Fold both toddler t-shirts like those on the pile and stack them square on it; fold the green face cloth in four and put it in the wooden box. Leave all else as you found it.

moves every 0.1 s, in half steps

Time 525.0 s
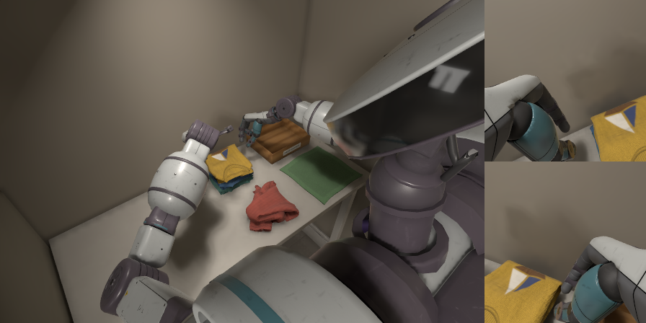C543 R499704503465590476434494575007t521538654i523578655m509554593e624655424 L457687464504598518561512422006t521461653i524423655m509446593e437665325

R497546506
R496542501
R494530500
R496518499
R493508496
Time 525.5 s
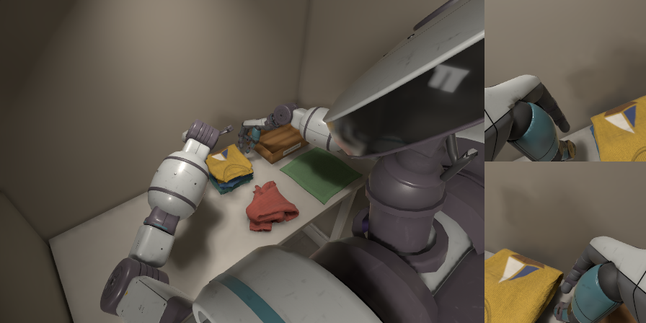C543 R498712504466591476434495575007t521538654i523578655m509554593e621658423 L457687464504598518561512422006t521461653i524423655m509446593e437665325

R487500493
R483498489
R480500486
R480502486
R482500487
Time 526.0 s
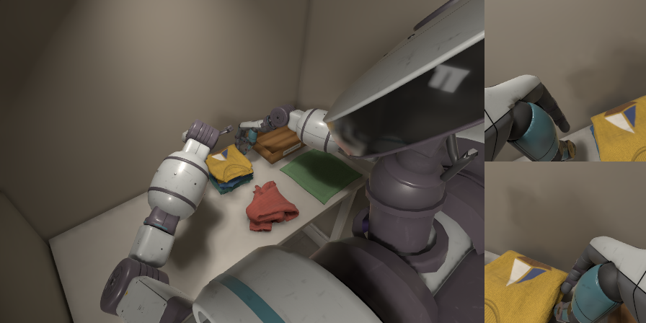C543 R494713501466591476434495575007t521538654i523578655m509554593e619659423 L457687464504598518561512422006t521461653i524423655m509446593e437665325

R486500489
hold
R503498497
R513490504
R518482507
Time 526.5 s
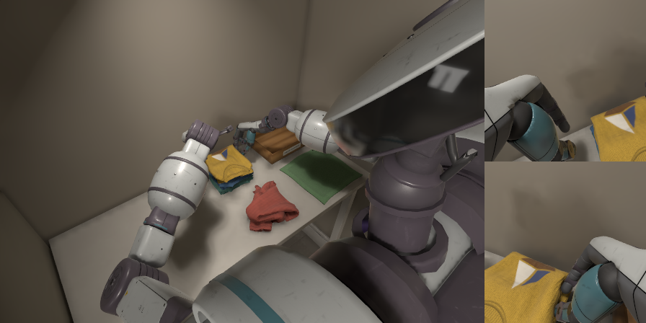C543 R493712500466591476434495575007t521538654i523578655m509554593e619660423 L457687464504598518561512422006t521461653i524423655m509446593e437665325

R520470503
R517458497
R514442491
R511434489e528470511
R507454490
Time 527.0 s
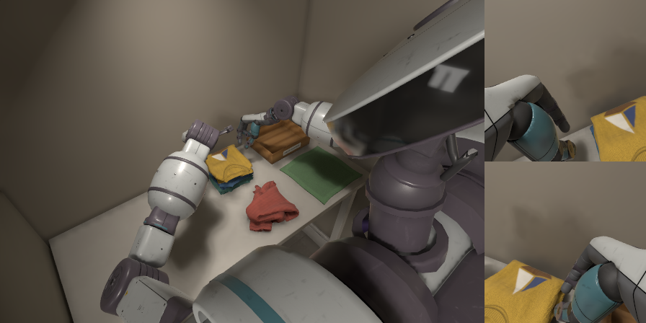C543 R497700499466591477434494575007t521538654i523578655m509554593e626655424 L457687464504598518561512422006t521461653i524423655m509446593e437665325

R503482497
R500502500
hold
hold
hold
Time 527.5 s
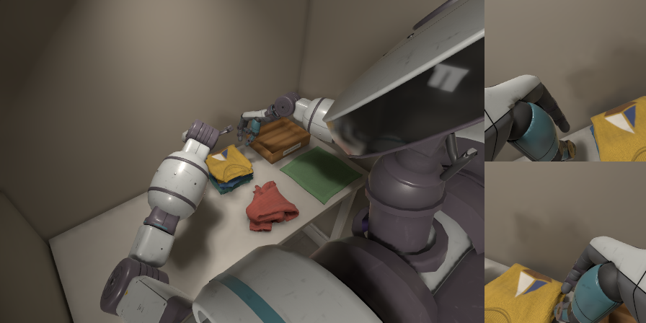C543 R497698499466591476434495575007t521538654i523578655m509554593e627653425 L457687464504598518561512422006t521461653i524423655m509446593e437665325

hold
Le521518501
L501500501e550542501
L503502500e572556501
Le579554502
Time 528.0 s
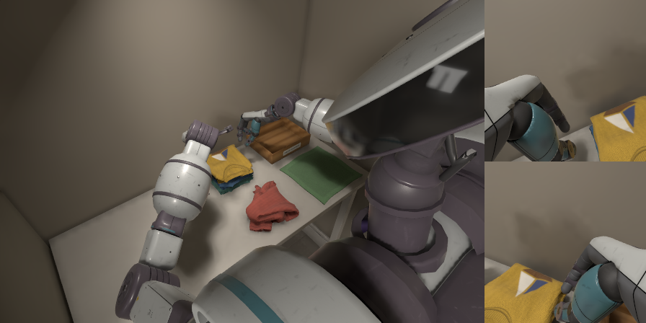C543 R497699498466591476434495575007t521538654i523578655m509554593e627654425 L457687464505598518561511422006t521461653i524423655m509446593e445672325

L503500500e582548505
L503502500e585544508
Le589540509
Le592534512
L503500500e593528514
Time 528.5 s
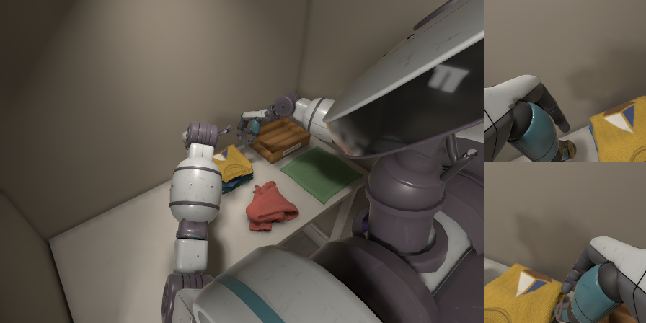C543 R497698499466591476434494575007t521538654i523578655m509554593e627653425 L457687464505598518561511422006t521461653i524423655m509446593e467683327

Le595524515
Le595518518
L501500501e572510515
Le537504508
hold
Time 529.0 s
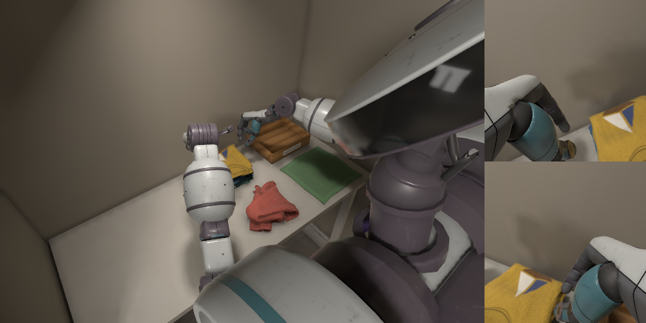C543 R497698499466591476434495575007t521538654i523578655m509554593e627653425 L457687464505598518561511422006t521461653i524423655m509446593e485686330

hold
hold
hold
L518496476497514503500t500501500i499498500e459506473
L535496450496528507500t500505500i499495500e418510447
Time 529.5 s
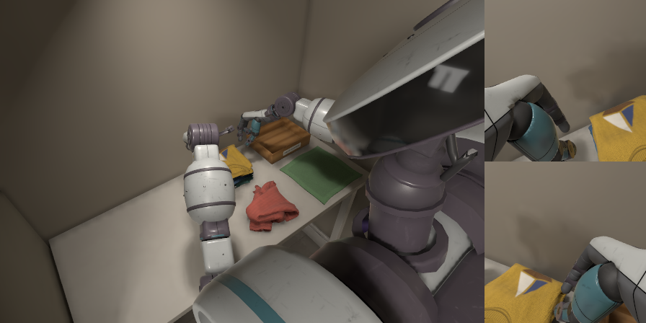C543 R497698499466591476434495575007t521538654i523578655m509554593e627653425 L459687463504598518559512420006t521461653i524423655m509446593e483687329

L539496435494536509500i499495500e392508433
L541498433493536507500e389496438
L541498436493536507500e387484444
L542498440493536507500e387472447
L541500442493536504500e399468454
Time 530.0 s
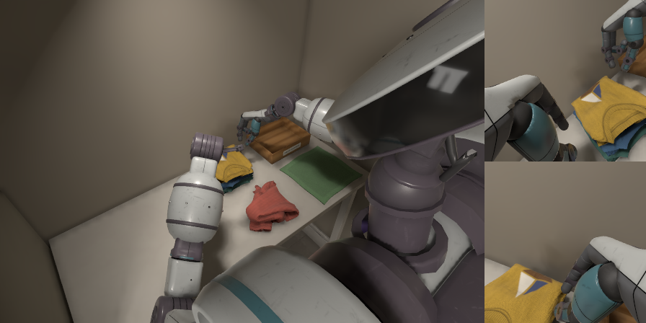C543 R497698499466591476434495575007t521538654i523578655m509554593e627654425 L469687446499599512532512406013t521466653i523418655m509446593e456686313

L538498442493536504500e429478461
L539500440496536501500e456492459
L542502443497538500500
L541502447501538499500
L539506449501538499500
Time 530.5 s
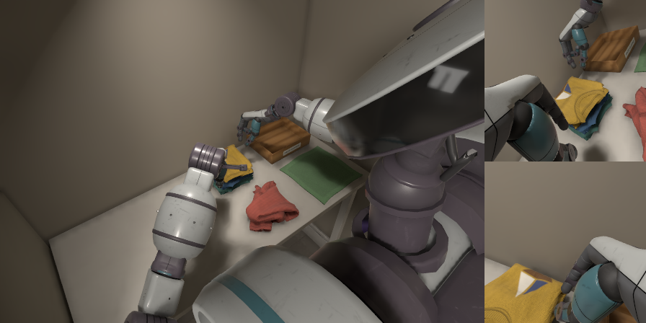C543 R497698499466591476434494575007t521538654i523578655m509554593e627653425 L479687432499599511501511401014t521466653i523418655m509446593e444683302

L541510450500536497500
L542510452501538496500
L544512453503538497500
L542514455503538497500
L544514459503536497500
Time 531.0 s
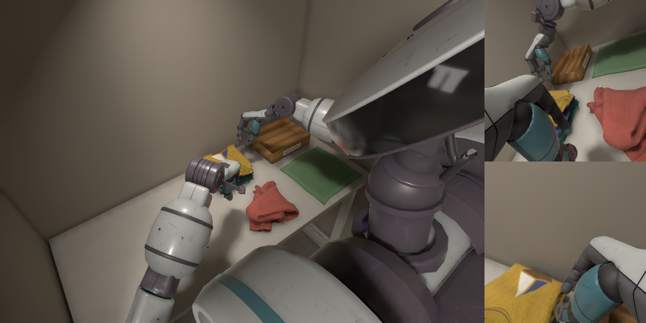C543 R497698499466591476434495575007t521538654i523578655m509554593e627654425 L488689421503599512473513405014t521466653i523418655m509446593e439683292

L539514463501534499500
L527510476500522497500
L510504490500510497500
hold
hold
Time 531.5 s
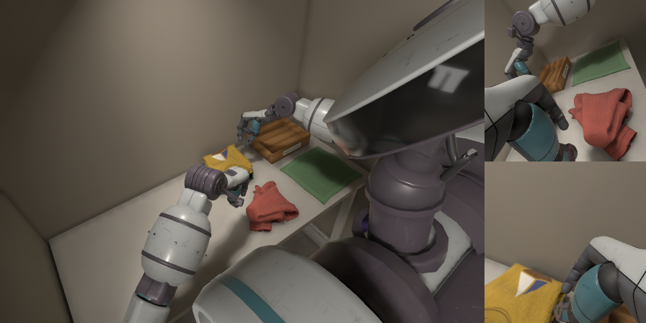C543 R497698499466591476434495575007t521538654i523578655m509554593e627654425 L495692415506599513455514412014t521466653i523418655m509446593e437682289

hold
hold
hold
L501500501
hold
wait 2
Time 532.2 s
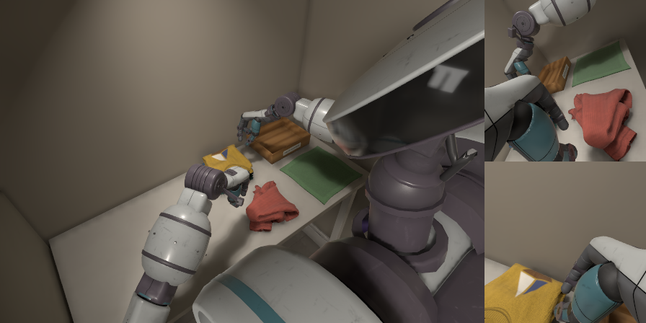C543 R497698499466591476434495575007t521538654i523578655m509554593e627654425 L495691415507599513455514412014t521466653i523418655m509446593e437682289

L530508498499504507500
L561516498499510513500
L581520498501512516500
L581518498501512516500
L579518497500512514500
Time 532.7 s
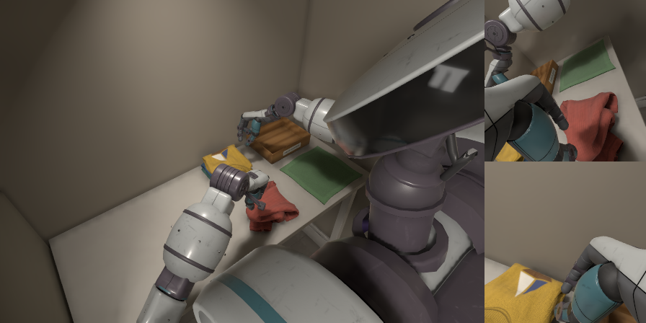C543 R497698499466591476434495575007t521538654i523578655m509554593e627654425 L510695415497599513447509416014t521466653i523418655m509446593e442684295

L578518498500512514500
L578518498500512514500
L574518497500512514500
L548510500
L518504498
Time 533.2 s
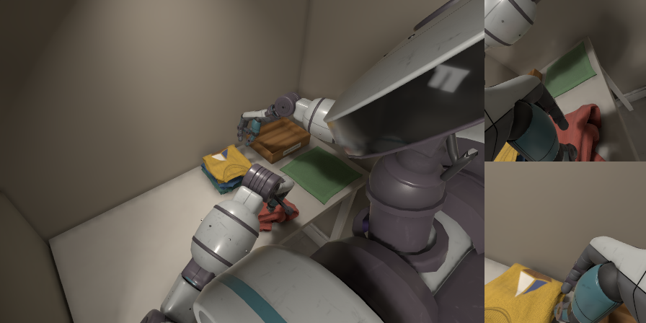C543 R498698499466591476434495575007t521538654i523578655m509554593e627654425 L526699415488598513439503421014t521466653i523418655m509446593e450686303

L500500500500500500500
hold
hold
L500500500
L504500501500502500500
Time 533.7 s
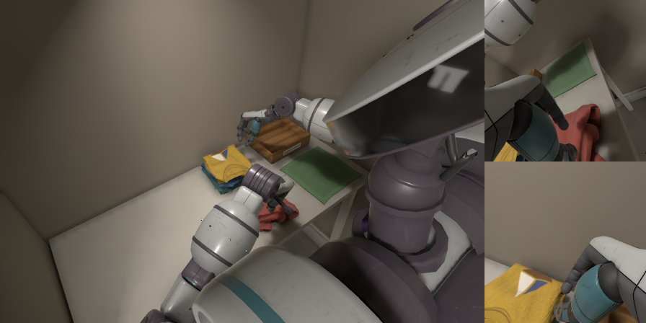C543 R497698499466591476434495575007t521538654i523578655m509554593e627654425 L526699415488598513439503421014t521466653i523418655m509446593e450686304

L524504507503506503500
L544510515506512506500
L555518518507516510500
L552522518507518510500
L541526513509518508500
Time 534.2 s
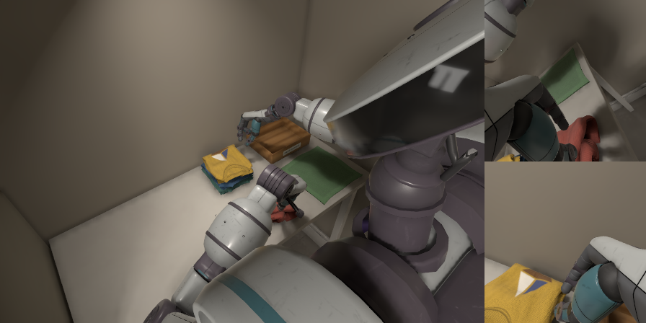C543 R497698499466591476434495575007t521538654i523578655m509554593e627654425 L537703418484597520430503428014t521466653i523418655m509446593e454686309

L528528508507516507500
L516532504506514506500
L508534503504510504500
L503542500503506503500
L501544499
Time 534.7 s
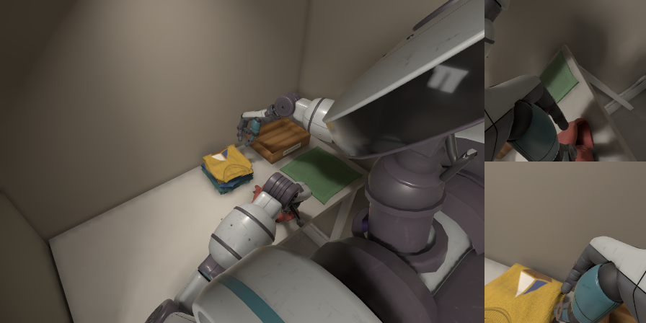C543 R497698499466591476434495575007t521538654i523578655m509554593e627654425 L540711420481595525424502435014t521466653i523418655m509446593e455687309

L499532499
hold
hold
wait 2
L513506493503502503500
L523512486506504503500
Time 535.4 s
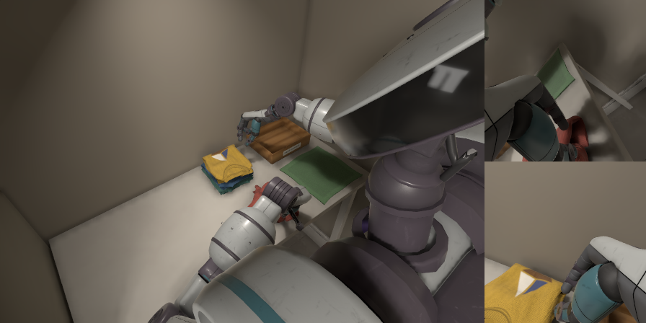C543 R497698499466591476434495575007t521538654i523578655m509554593e627653425 L540715419481595526424502435014t521466653i523418655m509446593e456688307

L527518481507504504500
L518518487506504506500
L510522493504504504500
L501522501503502503500
L494524509
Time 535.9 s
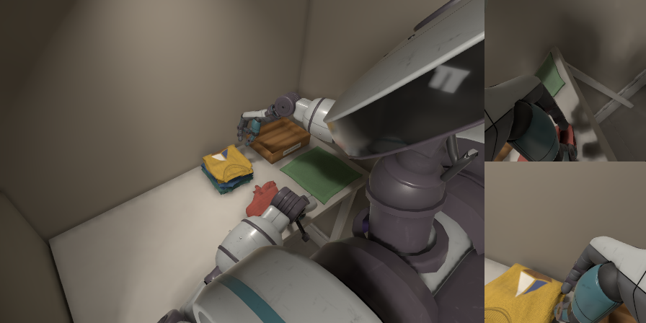C543 R497698499466591476434494575007t521538654i523578655m509554593e627654425 L544719417479593531422502438014t521466653i523418655m509446593e458690304

L492520511
L493520510
L494516509
L496512507
L496510504
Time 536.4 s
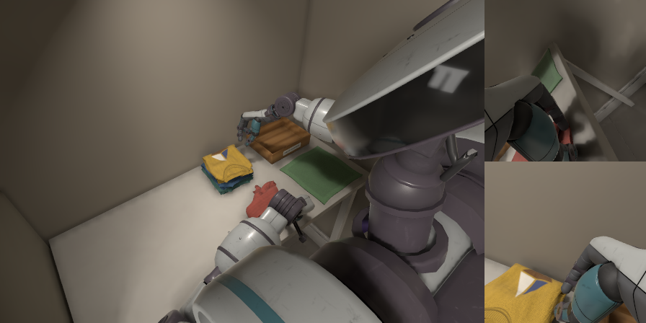C543 R497698499466591476434494575007t521538654i523578655m509554593e627653425 L543723419479593531422503438013t521466653i523418655m509446593e458690304

L496510504
Li500499500
hold
L496510501i500498500
hold
Lt500496500i500502500
L496510501t500495500i500503500
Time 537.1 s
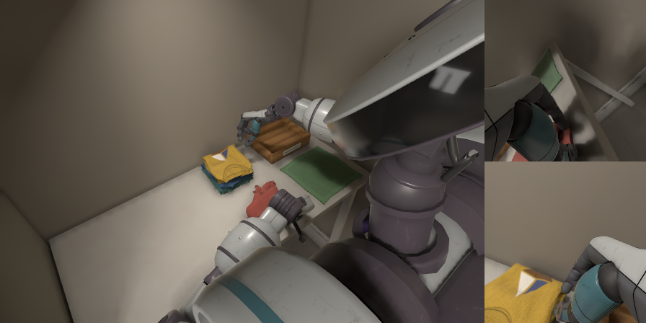C543 R497698498466591476434495575007t521538654i523578655m509554593e627654425 L543723419479593531422503438013t521465653i523419655m509446593e458690304

L494510500i500504500
Lt501495500i500504500
L493510499t501495500i500505500
L493510499i501506500
L492510497t501495500i501507500
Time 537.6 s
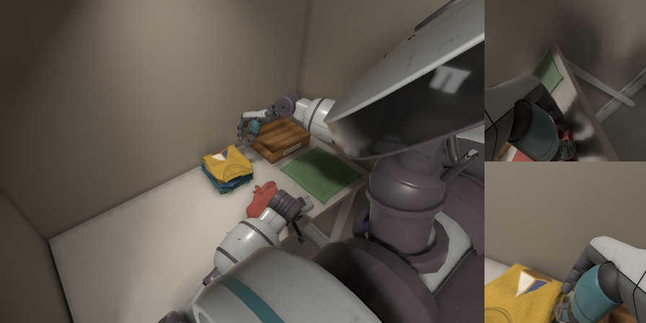C543 R497698498466591476434495575007t521538654i523578655m509554593e627654425 L542723419479592532421504438006t521459653i523420656m509446593e457690304

Lt500495500i501508499
L492510497t500496500i501510499
Lt500496500i501510499
Lt500496500i501509499
L494512497t500496500i501510499
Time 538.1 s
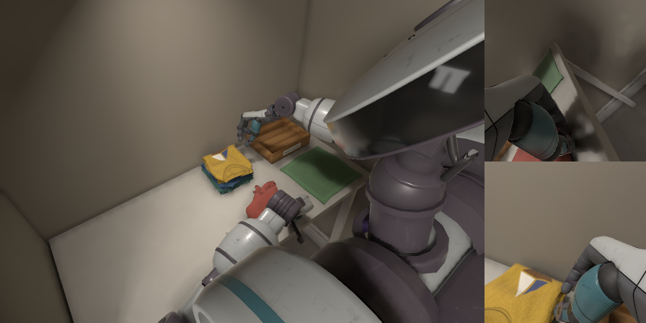C543 R497698498466591476434495575007t521538654i523578655m509554593e627654425 L542723419479592532422504438000t521452653i524426656m509446593e457690303

Lt500495500i501510499
Lt500495500i502511498
Lt500495500i502511497
Lt501494498i502511497
Lt501485494i503520493m500500497
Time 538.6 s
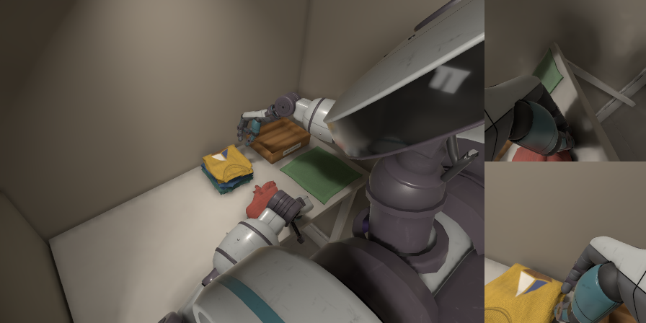C543 R497698498466591476434495575007t521538654i523578655m509554593e627654425 L542723419479592532422504438000t521450654i524431656m509446593e457690303

Lt503477490i505529489m500501496
Lt503474489i506531487
Lm500500496
L494498497m500500496
L493480496m500500496
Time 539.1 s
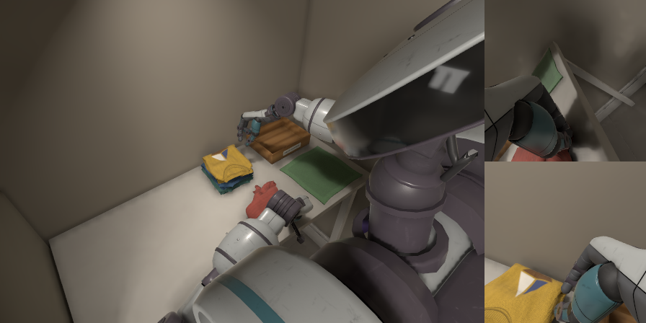C543 R497698498466591476434495575007t521538654i523578655m509554593e627654425 L541723418479593531422503438000t518447652i525436655m509446586e457690303

L494464494m500500496
L496456493t506481493i504522491m500500496
L497458492t506482493i504521491m500500496
L497458494t506479492i504523490m500500497
L497458494t506477491i505526489m500499497
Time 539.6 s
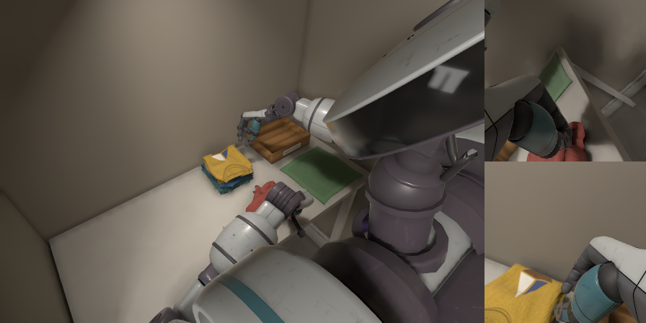C543 R497698499466591476434494575007t521538654i523578655m509554593e627653425 L540712417479593531422503438000t518447652i526436655m509446580e455688305

L497458494t505483494i503518493m500498499
L497468497t504490497i501512496m500499501
Lt504500500i501501500m500500505
Lt504500500i501500500m500501507
L501502499t503500500i501500500m500501508
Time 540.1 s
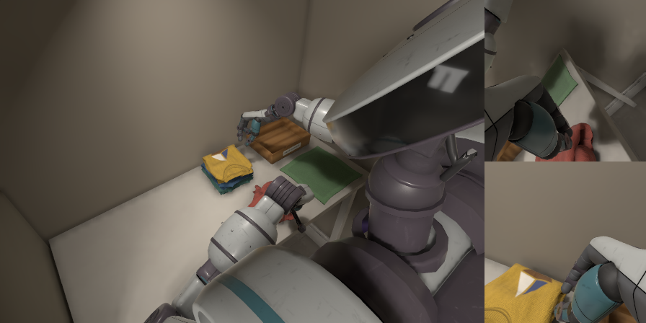C543 R497698499466591476434495575007t521538654i523578655m509554593e627654425 L540707416478593531422503438000t519450653i526435655m509445585e454687307

Lm500500506
Lt502499499i500499500m500500504
Lm500500503
hold
Li500499500
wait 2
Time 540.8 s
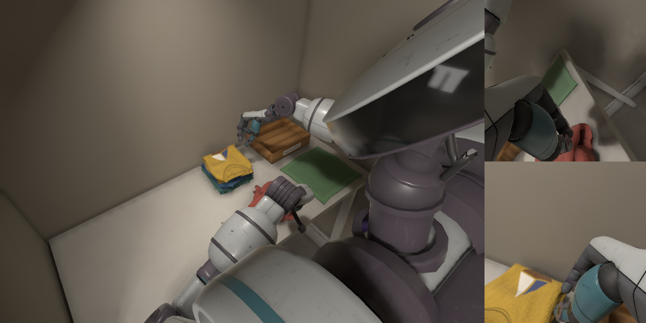C543 R497698499466591476434495575007t521538654i523578655m509554593e627654425 L540707416478593531422502438000t519452653i526437655m509446591e454687307

Lt502497499m500500499
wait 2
Lm500500499
Lm500500499
Lm500500499
Lm500500499
Lm500500499
hold
Li500497501
hold
Lt501498499
Lt501497499i501500500m500500498
L501502501500502500500t501499500i500499500m500500499
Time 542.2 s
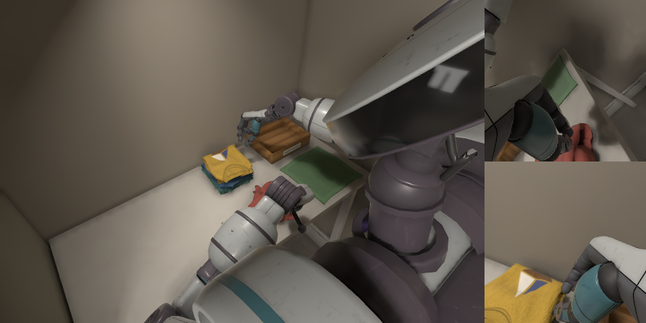C543 R497698499466591476434495575007t521538654i523578655m509554593e627654425 L540707416478593531422502438000t519451652i527435655m509446588e454687307

L504508504497508497500t501507500i499491501m500500501
L509512508496510496500t501517500i499481501m500500504
L509516508494512497500t501520500i498477501m500500505e489486517
L510516507494512497500t501514501i498484500
L507516507494512497500i498493499
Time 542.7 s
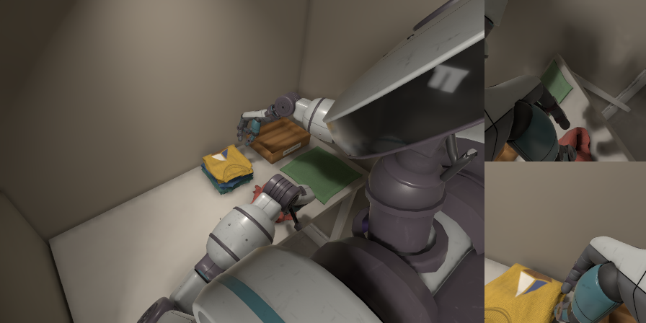C543 R497698499466591476434494575007t521538654i523578655m509554593e627653425 L542710418482594530417502445018t520469652i525415656m509446593e452685310

L507518504494512494500t501501501i498499499
L506516506496514496500t501499500
L501518504496512496500
L501518504494510497500t500499500
L499522501494508497500t500499500i500501499
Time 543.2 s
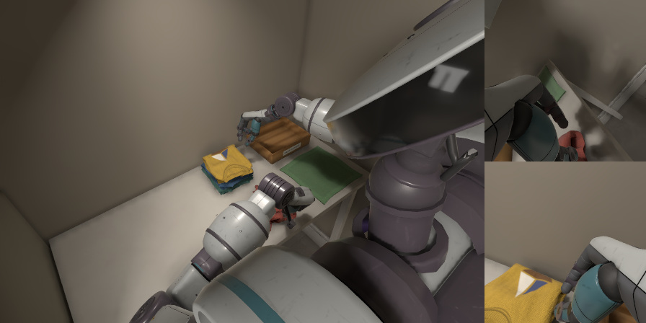C543 R497698499466591476434495575007t521538654i523578655m509554593e627653425 L543714419488595527412503453019t521470653i523414655m509446593e450683312

L499522504
L496526504t500499500
L496524507i499500500
L494522509
L494518509
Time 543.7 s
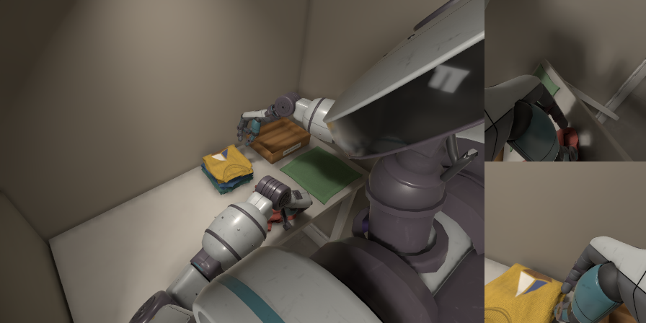C543 R497698499466591476434495575007t521538654i523578655m509554593e627653425 L542721420490596526411502455018t521469653i523415655m509446593e450683312

L496516507
L494512506t501496499i501504499m500500499
L494512506t501493499i501507499m500501496
L497510506
L499508504m500500496
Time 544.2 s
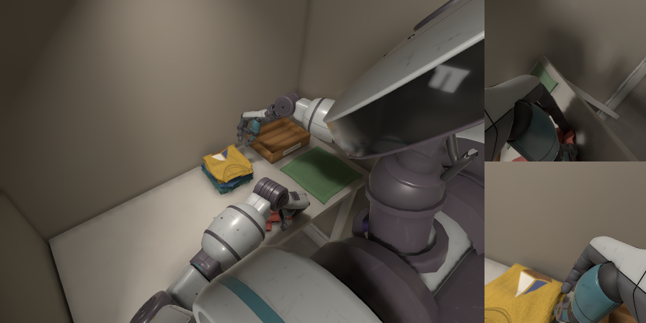C543 R497698499466591476434495575007t521538654i523578655m509554593e627653425 L541724422490596526411502455010t521464652i523421654m509446590e451683312

Li500501500m500500496
Lt501500500i500499500m500500496
Lt500501501m500500497
Lm500499499
Lt500500501m500499502
Lt501493499i501507499
